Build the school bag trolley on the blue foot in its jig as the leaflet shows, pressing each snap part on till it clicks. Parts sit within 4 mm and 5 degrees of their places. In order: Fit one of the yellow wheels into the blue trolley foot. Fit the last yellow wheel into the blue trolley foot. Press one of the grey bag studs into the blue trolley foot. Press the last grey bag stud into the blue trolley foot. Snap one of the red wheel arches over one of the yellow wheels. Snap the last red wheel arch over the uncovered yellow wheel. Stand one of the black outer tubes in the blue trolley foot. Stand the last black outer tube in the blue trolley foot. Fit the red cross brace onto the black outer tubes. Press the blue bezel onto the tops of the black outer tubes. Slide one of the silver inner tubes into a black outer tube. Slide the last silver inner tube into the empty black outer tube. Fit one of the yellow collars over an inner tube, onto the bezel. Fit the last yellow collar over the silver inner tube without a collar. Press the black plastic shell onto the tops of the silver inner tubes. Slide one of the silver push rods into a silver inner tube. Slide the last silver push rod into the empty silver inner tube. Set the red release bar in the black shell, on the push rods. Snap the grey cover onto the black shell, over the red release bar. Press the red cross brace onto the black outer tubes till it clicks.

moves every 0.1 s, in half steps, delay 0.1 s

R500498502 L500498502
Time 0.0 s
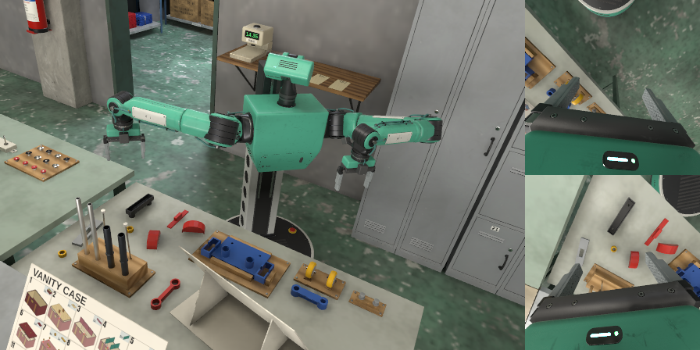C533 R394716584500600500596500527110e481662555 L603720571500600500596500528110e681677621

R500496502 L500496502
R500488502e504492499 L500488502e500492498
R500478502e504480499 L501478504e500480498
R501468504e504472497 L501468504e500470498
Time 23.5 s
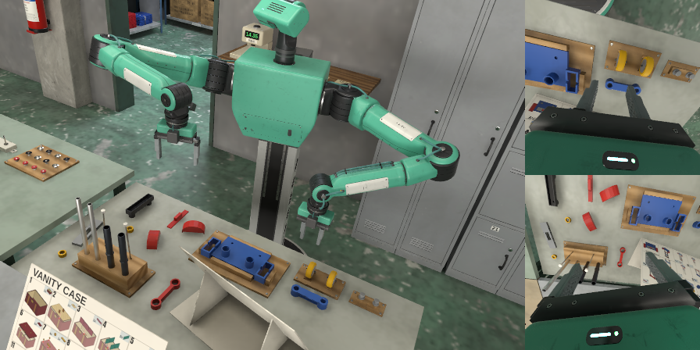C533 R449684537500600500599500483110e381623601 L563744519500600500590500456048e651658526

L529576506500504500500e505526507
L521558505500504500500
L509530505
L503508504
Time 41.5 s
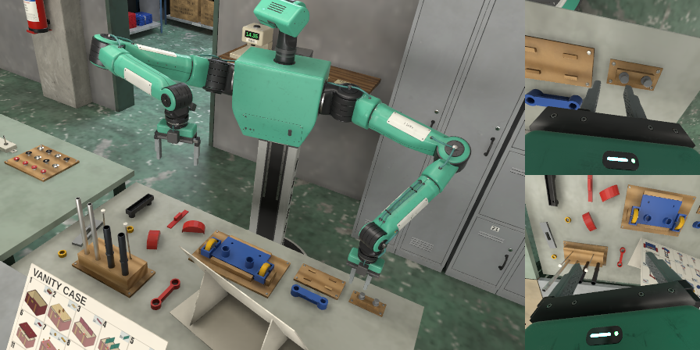C533 R449685537500600500599500483110e381623601 L608770498500600500588501453040e668660544

hold
hold
hold
hold
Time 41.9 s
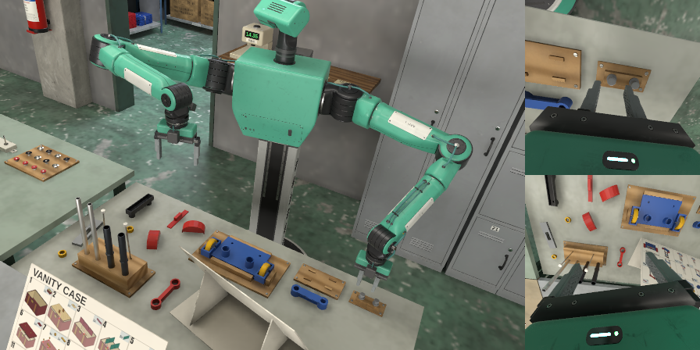C533 R449685537500600500599500483110e381623601 L613771497500600500588500453040e670659545

hold
hold
L496496503
hold
hold
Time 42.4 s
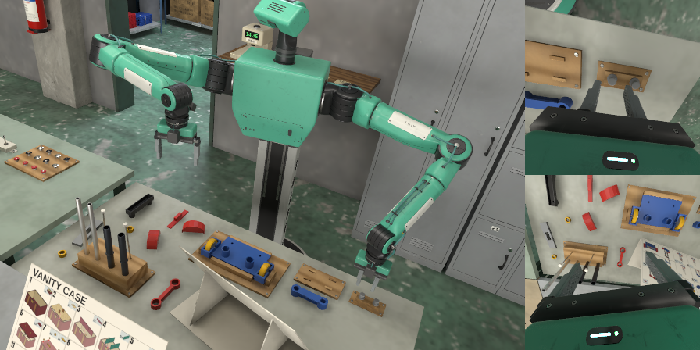C533 R449685537500600500599500483110e381623601 L612771497500600500588500453040e670659545

hold
L498526498
L497552494498498502500
L497554496
L500538500
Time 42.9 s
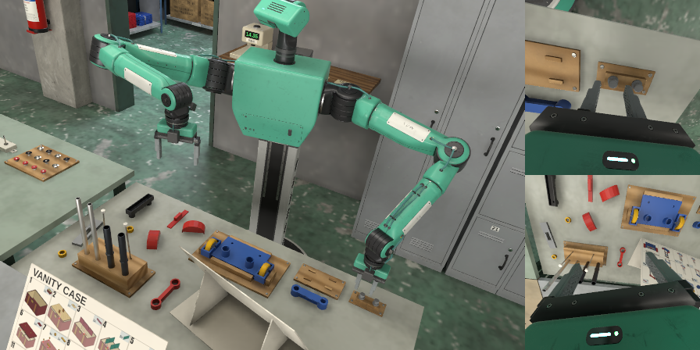C533 R449684537500600500599500483110e381623601 L612776497499600500588501453040e668662543

L500518502
hold
hold
L498498502500500500460
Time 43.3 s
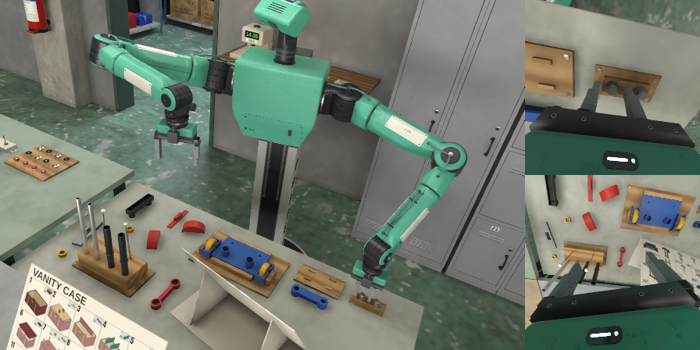C533 R449685537500600500599500483110e381623601 L612782496499600500589501453040e666664541

hold
hold
hold
hold
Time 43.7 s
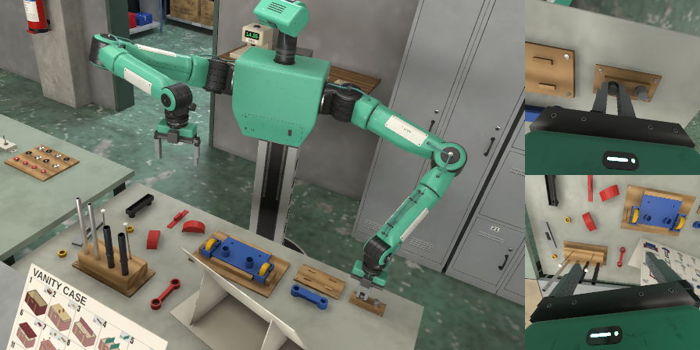C533 R449685537500600500599500483110e381623601 L612782496499600500588501453016e666664541

hold
L491464505
L475436511e511474509
L445438526e499482496
L420454537e483492478
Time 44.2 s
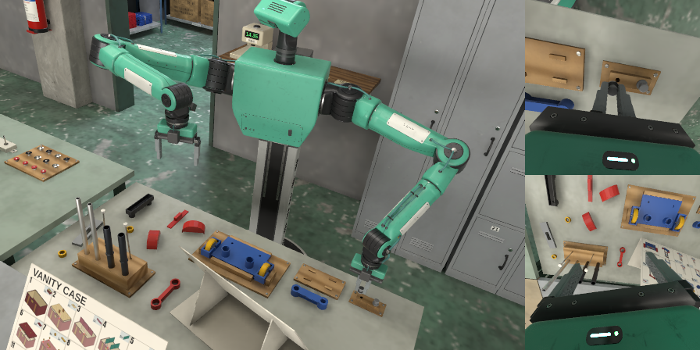C533 R449684537500600500599500483110e381623601 L608774498499600500589501454016e668662543

L405470541
L401482542
L401492544
L401494546
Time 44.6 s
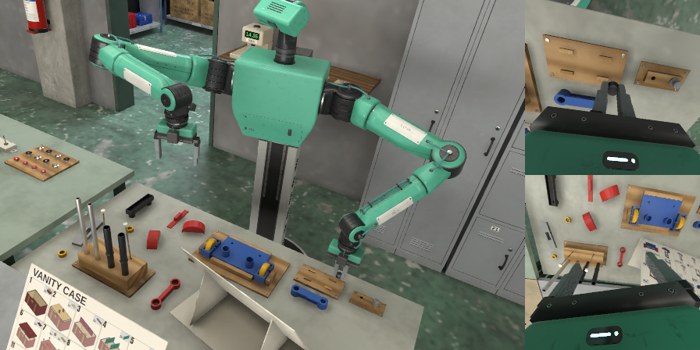C533 R449685537500600500599500483110e381623601 L588768507499600500589501453016e662662537

L403496544e441520450
L403498544e430520447
L403500544e424526450
L401500546e419530453
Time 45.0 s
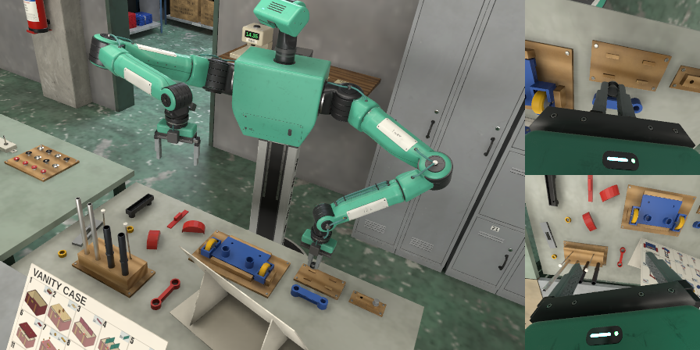C533 R449684537500600500599500483110e381623601 L566768516499600500589501453016e650666526

L403502544
L401502544
L403502544
L403504544e401530469
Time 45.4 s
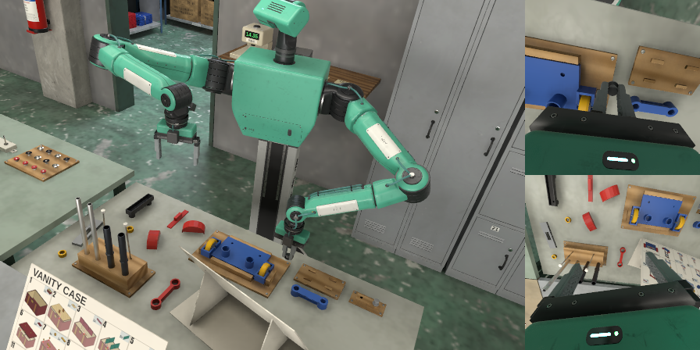C533 R449685537500600500599500483110e381623601 L545769526499600500588501453016e632674517

L401504544
L403502544
L405502543
L405502543e396526494
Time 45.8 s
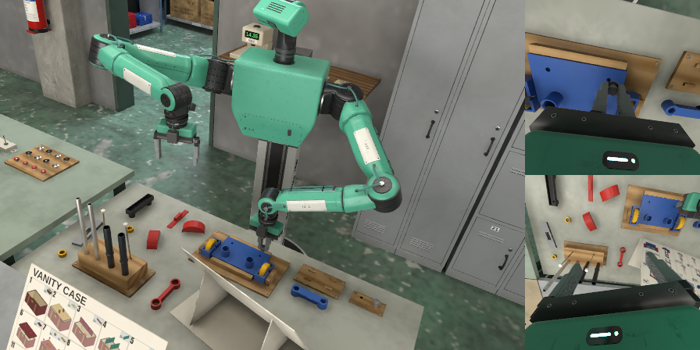C533 R449685537500600500599500483110e381623601 L523770535500600500588500453016e610681512

L403502544e393522499
L405502543
L422500537
L441498528
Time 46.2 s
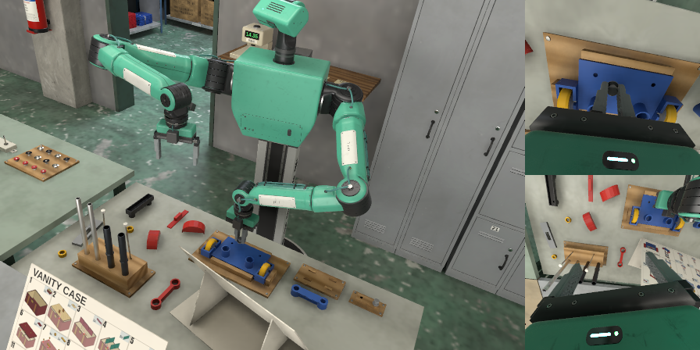C533 R448685537500600500599500483110e381623601 L502770545500600500588500453016e587687512

L470498514
hold
hold
hold
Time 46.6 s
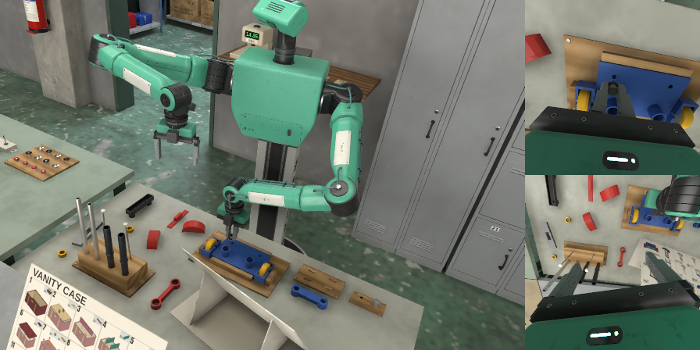C533 R449685537500600500599500483110e381623601 L496770547499600500588501453016e579689513

hold
hold
hold
L504500501
hold
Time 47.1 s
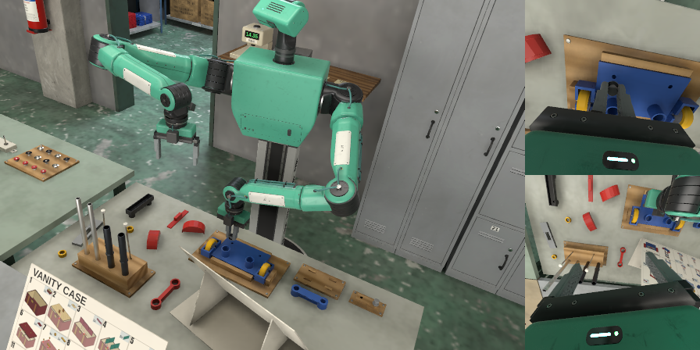C533 R448685537500600500599500483110e381623601 L496770547499600500588501453016e579689513

hold
hold
L505514505
L507528509
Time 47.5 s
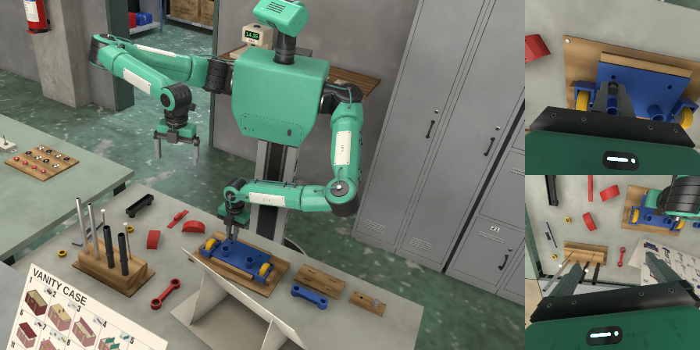C533 R449685537500600500599500483110e381623601 L496771547499600500588501453016e579689513

L507528509
L503520504e494504503
Le494500501
L502502500
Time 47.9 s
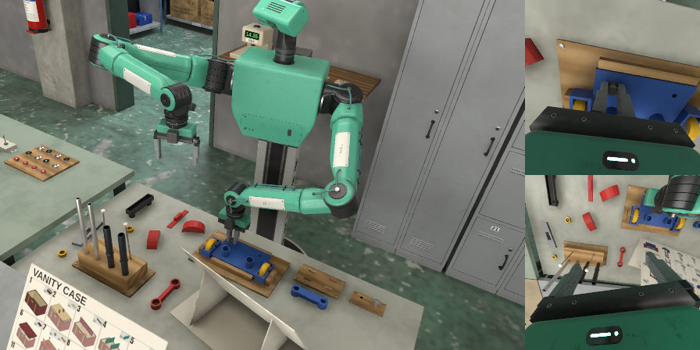C533 R449685537500600500599500483110e381623601 L497777549499600500588501453016e579692515

hold
hold
L502506502
L502512502
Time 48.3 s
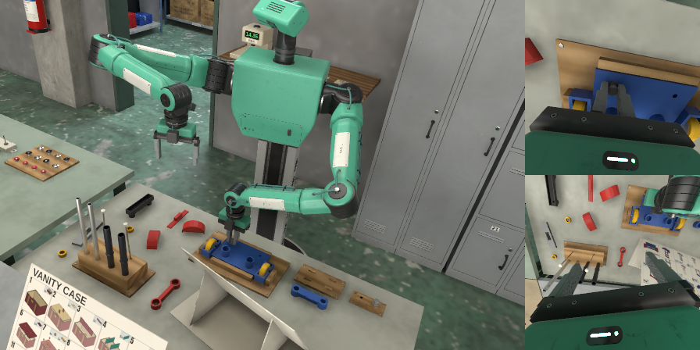C533 R449685537500600500599500483110e381623601 L497777549499600500588501453016e579692515

L502516502
L502522502
hold
L502522502
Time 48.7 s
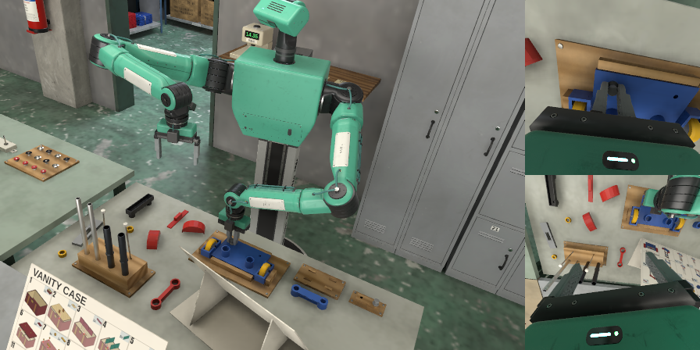C533 R449684537500600500599500483110e381623601 L497777549499600500588501453016e579693515

hold
hold
L502506502
L502494502
L502492502
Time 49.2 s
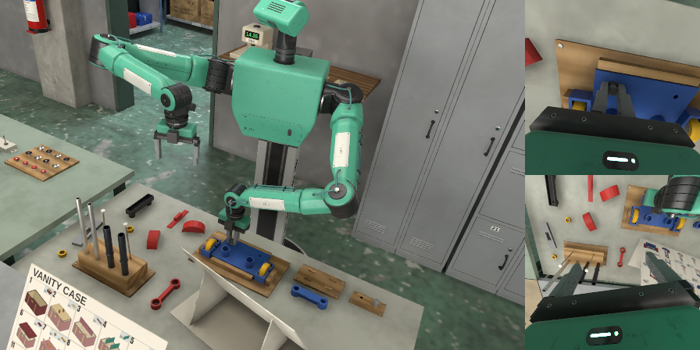C533 R449685537500600500599500483110e381623601 L497777549499600500588501453016e579693515

L502492502
hold
hold
hold
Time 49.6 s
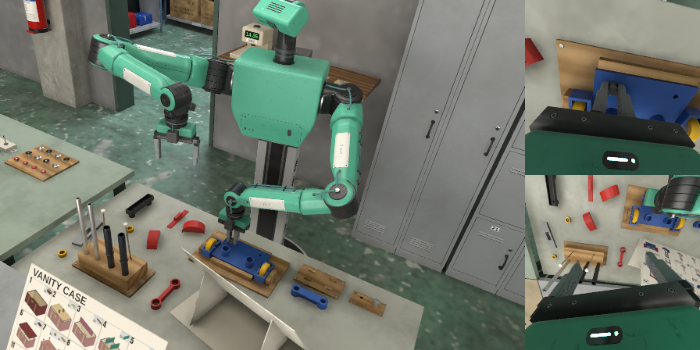C533 R449685537500600500599500483110e381623601 L497777549499600500588501453016e579693515

R506522517500512500460 L502500500
R511546533500524500460 L502504500498500500516
R514560542500530500460
R516568544500534500500
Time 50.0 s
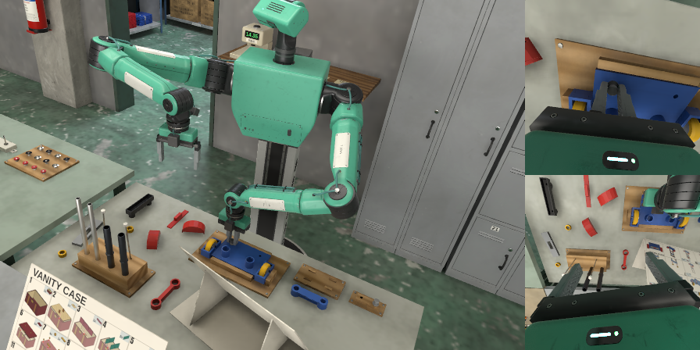C533 R450691541500600500596500472110e380625602 L497777548499600500588501453029e579693515

R516572544500536500500e494522501 L502500502
R514570542500536500467 L504494499500502500500
R514570542500536500500 L509466495500508500500
R514572542500534500500 L518438485500514500508e517454477
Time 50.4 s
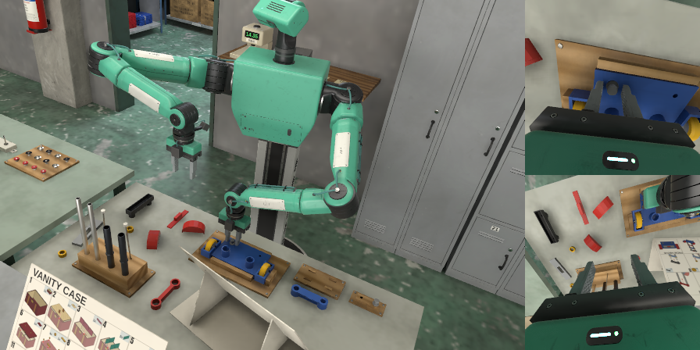C533 R452707551500600500585500447062e378630603 L497776548499600500588501452032e579692515

R514574542500534502500 L543438462500522500500e545440472
R513572539500536502500 L569456442500530500500e572446478
R513572537500536500500 L584474436500534500500e587448484
R513574537500534500500 L588486437500534498500
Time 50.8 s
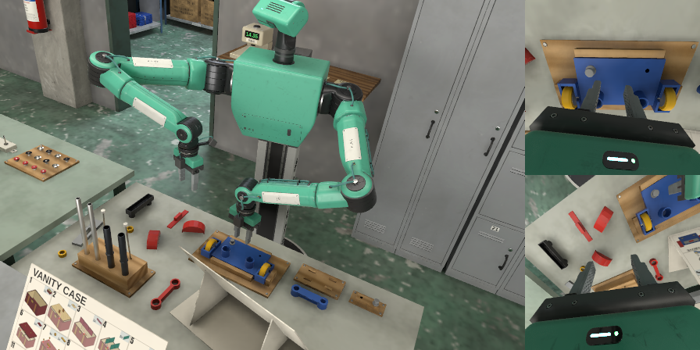C533 R455724559500600500567500426062e378638601 L508765539499600500577501436040e590681510

R511576537498534500500 L590494439500534498500
R509576533498536500500 L593498443500534500500
R508578531500536500500e504550487 L597500444500534500500e590464512
R508578525500534500500e508550487 L596502448500534500500e581464515
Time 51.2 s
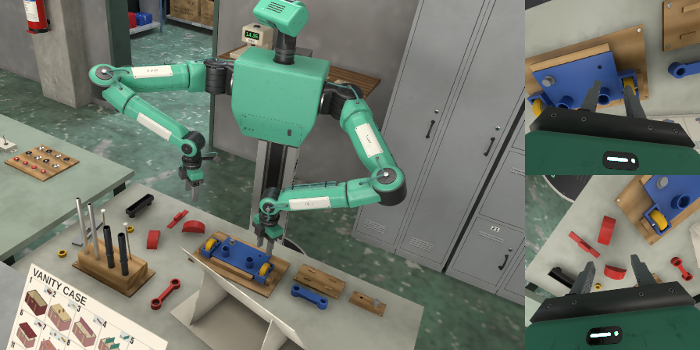C533 R457739566500600500548500412062e377649599 L526764526499600500560500420040e610672509

R507580521500536500500e509556491 L596504448500534498500e579468519
R505580520500536500500e509558493 L598506450500534498500e578472525
R504580514498534500500 L599506454500534500500e577476530
R503578510498534500500 L599506458500532500500e573476532
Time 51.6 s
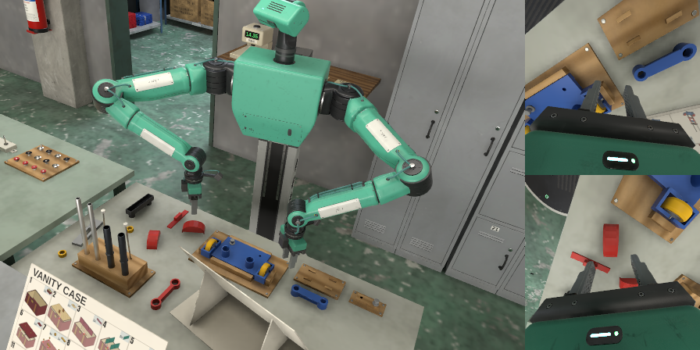C533 R458759571500600500519500402062e379661597 L549765513499600500535500406040e629665514

R501566508500528500500 L601506460500532498500e567476533
R501550504500520500500 L602508462500534498500e563478536
R500526502498512500500 L604508461498534500500e562482540
R500506502 L602508466498534500500
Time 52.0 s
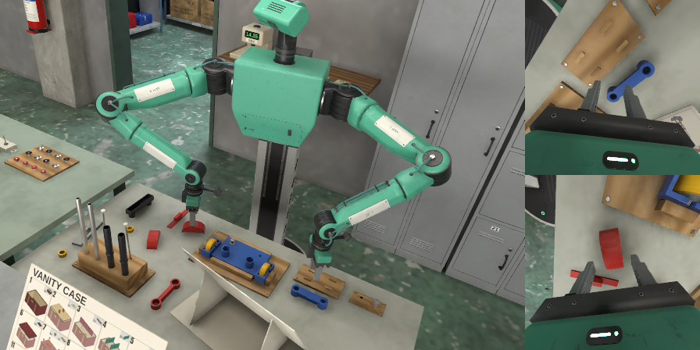C533 R459773572500600500500500400062e381672596 L571767504499600500510500400040e645660522

L603506470500534498500e557500547
L603506472500534498500e557504551
L607508473500534500500
L608508477500534500500
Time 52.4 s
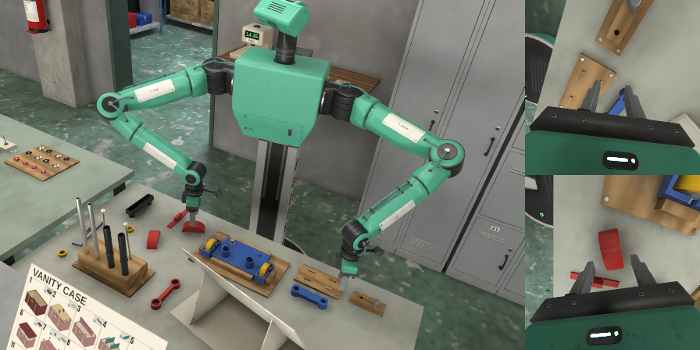C533 R459773572500600499499499400062e382672597 L591769497499600500487500401040e659658532

L606504481498536498500
L603504486498534498500
L588502492500528500500e524494531
L568500497500522500500e517490522
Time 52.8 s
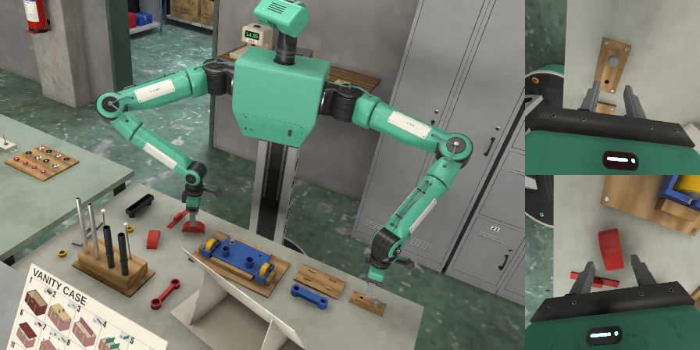C533 R459773572500600499499499400062e381672597 L617770492499600500460499408040e669657543

L536498499500512498500e508498511
L510498501e500502500
hold
hold
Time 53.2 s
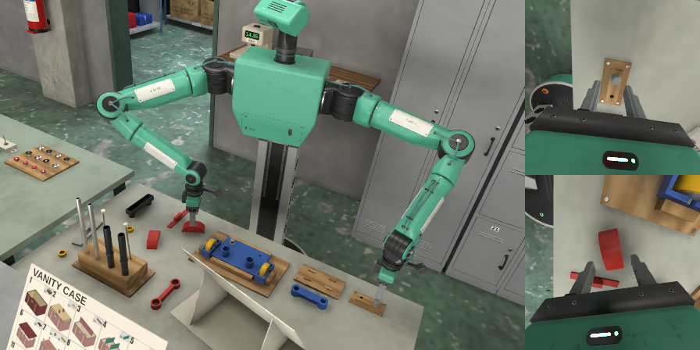C533 R459773572500600499499499400062e382672597 L624771492500600500453500412040e671656547

hold
hold
R498500502 L496498503
R496500501 L496496503
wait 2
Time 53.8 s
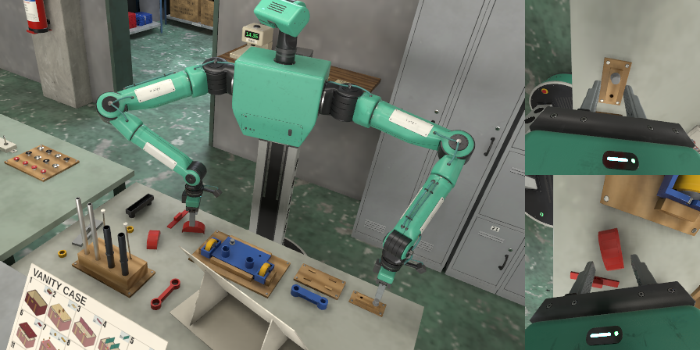C533 R458773571500600500499500400062e381672597 L624771492500600500453500412040e671656547

L498498502
hold
L498512498
L495538493
L495552493498500500500
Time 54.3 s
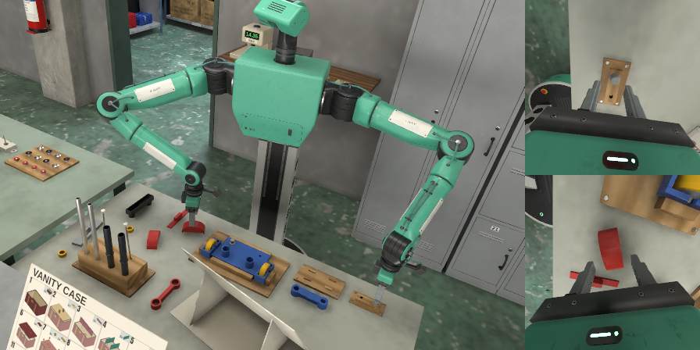C533 R458773571500600499499499400062e381672597 L624773491500600500453500412040e671657546

L497546496e484530484
L500528502e491524493
L501512504
L500500502
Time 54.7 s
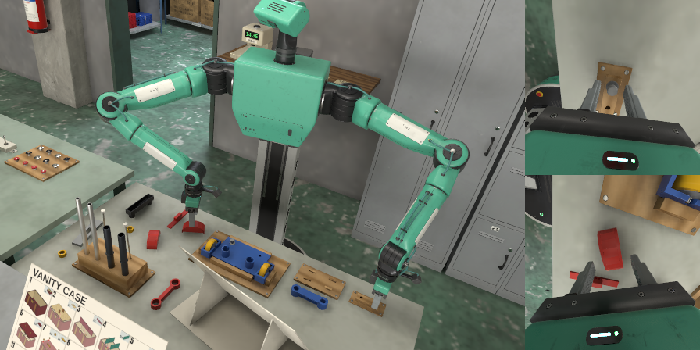C533 R458773571500600499499499400062e381672597 L623782490499600500453499412040e667662542

L500498502500500500500
L500496502500500500460
hold
hold
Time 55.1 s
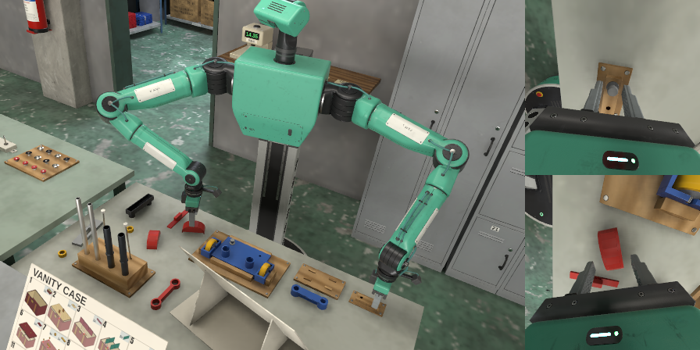C533 R458773571500600500499500400062e381672597 L623782490499600500453499412023e667662542

hold
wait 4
L491466505
L477438509
L451438523
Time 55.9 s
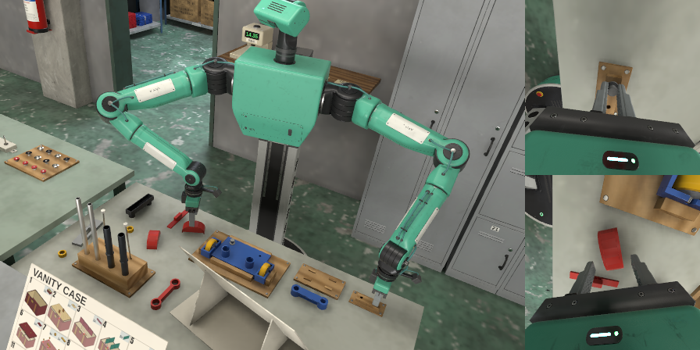C533 R458773571500600500499500400062e381672597 L623779491500600499453499412016e668661543

L426454534
L410470539
L405482539e471502464
L405490539
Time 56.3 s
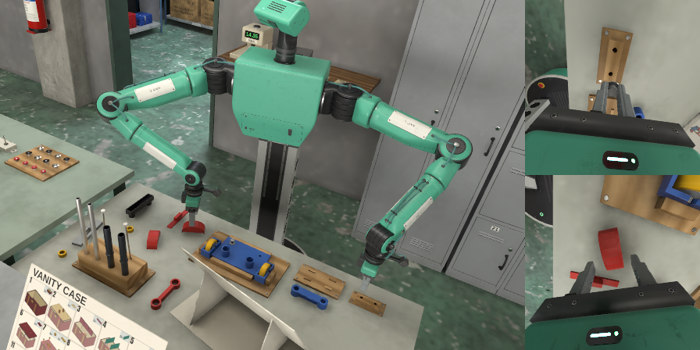C533 R458773571500600499499499400062e381672597 L608769497500600499453499412016e668659543

L405494541
L405498541
L405498541e447518451
L407500541e443514449
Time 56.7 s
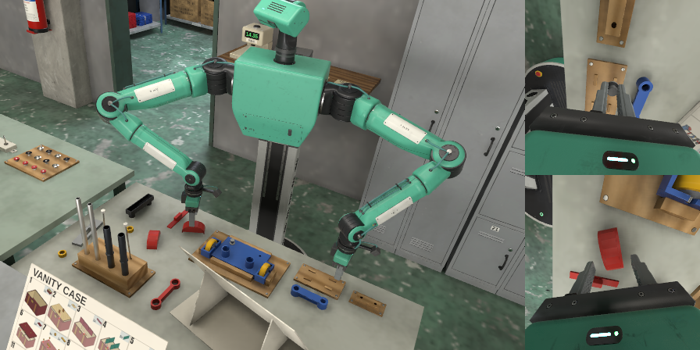C533 R458773571500600499499499400062e381672597 L587768506500600499453499412016e660661534

L405502541
L405502543
L405502541500500502500
L407504541
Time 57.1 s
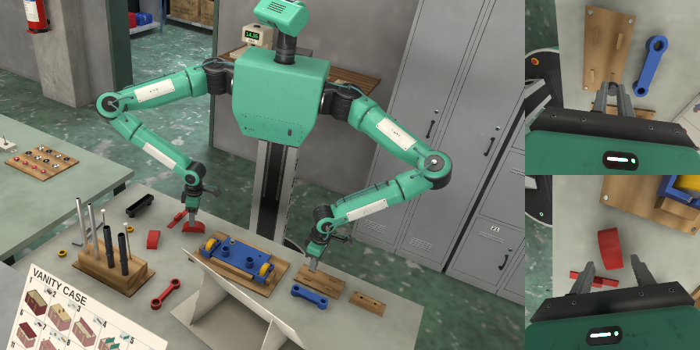C533 R458773571500600499499499400062e381672597 L566768515500600500453499412016e647666524

L405504541e416528459
L407502541e408526462
L407502541
L407502541
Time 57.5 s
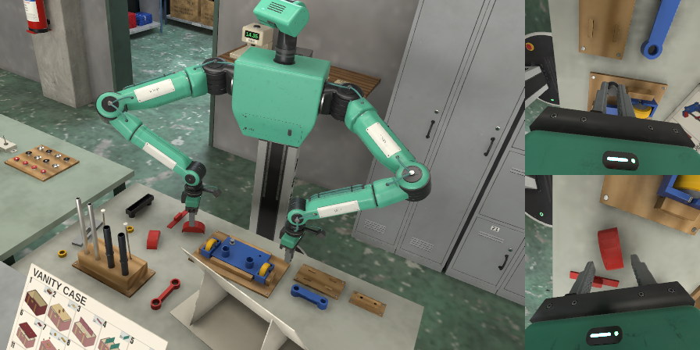C533 R458773571500600499499499400062e381672597 L545769524499600500453499412016e628672515

L409502541
L424500535
L445500526
L470498514e465504495
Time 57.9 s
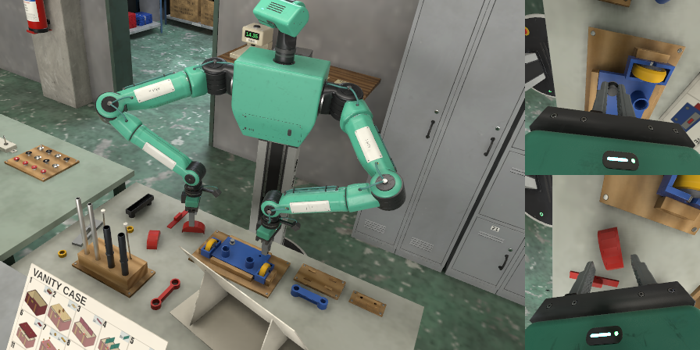C533 R458773571500600499499499400062e381672597 L526770532499600500453500412016e610679511

hold
hold
hold
L502500502
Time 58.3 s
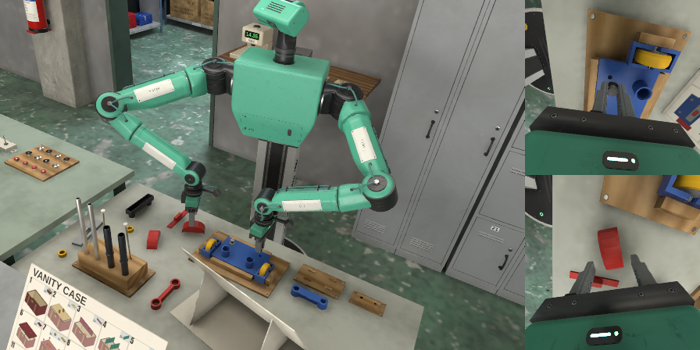C533 R458773571500600499499499400062e381672597 L522770534499600500453499412016e606679510

hold
L502500502
L504500499
hold
L502500502
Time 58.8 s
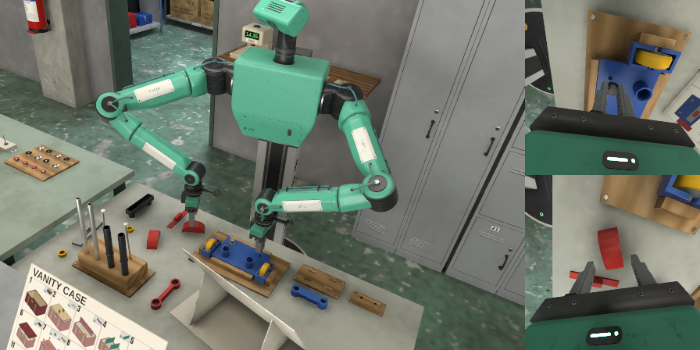C533 R458773571500600499499499400062e381672597 L522770534499600500453499412016e606679510

hold
hold
R505526503500498500500 L505514503
R506552503500496500500 L509528507
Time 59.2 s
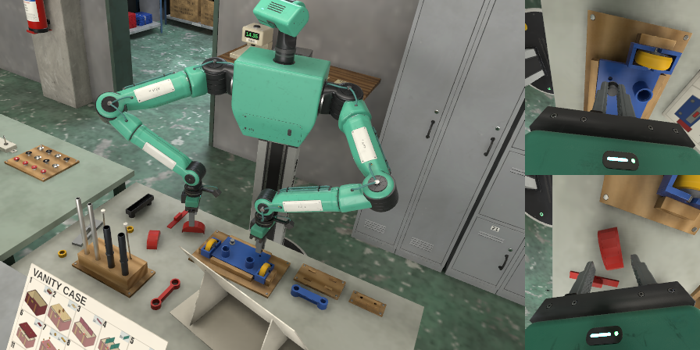C533 R458774571500600499499499400062e381672597 L523771534499600500453499412016e606680511

R505552503 L509528505
R502538502 L504520501
R500520502 L502510502
hold
